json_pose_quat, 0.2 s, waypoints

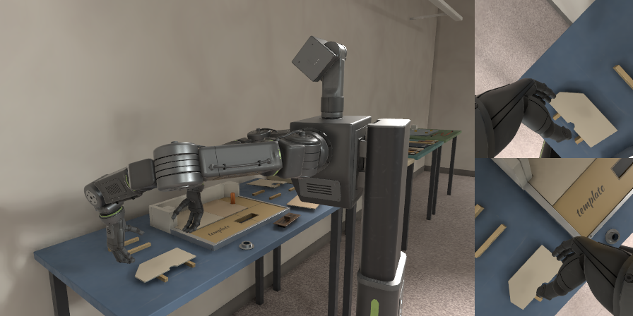R 500 178 97, 12 79 -61, -12 -59 -80, 61, tips 13 3 105, 18 76 105, 3 77 105, -11 77 102, -23 78 91. L 508 371 96, -15 -78 -60, -9 -60 80, 62, tips 13 -2 105, 18 -76 105, 3 -77 106, -11 -77 102, -23 -78 91. Base. Camera -227 1002 527, 51 -84 -19, -86 -51 -2
{"right": {"position": [0.500, 0.178, 0.097], "rotation": [0.443, -0.892, 0.081, -0.030], "gripper": 0.061, "thumb": [0.013, 0.003, 0.105], "index": [0.018, 0.076, 0.105], "middle": [0.003, 0.077, 0.105], "ring": [-0.011, 0.077, 0.102], "little": [-0.023, 0.078, 0.091]}, "left": {"position": [0.508, 0.371, 0.096], "rotation": [0.443, 0.892, -0.072, -0.047], "gripper": 0.062, "thumb": [0.013, -0.002, 0.105], "index": [0.018, -0.076, 0.105], "middle": [0.003, -0.077, 0.106], "ring": [-0.011, -0.077, 0.102], "little": [-0.023, -0.078, 0.091]}, "base": [0.000, 0.000, 0.000]}

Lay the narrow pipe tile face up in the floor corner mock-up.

{"right": {"position": [0.500, 0.178, 0.060], "rotation": [0.443, -0.892, 0.081, -0.031], "thumb": [0.013, 0.002, 0.105], "ring": [-0.011, 0.076, 0.102], "little": [-0.023, 0.079, 0.091]}, "left": {"position": [0.509, 0.371, 0.060], "rotation": [0.444, 0.892, -0.074, -0.044], "index": [0.018, -0.077, 0.106], "little": [-0.024, -0.078, 0.091]}}
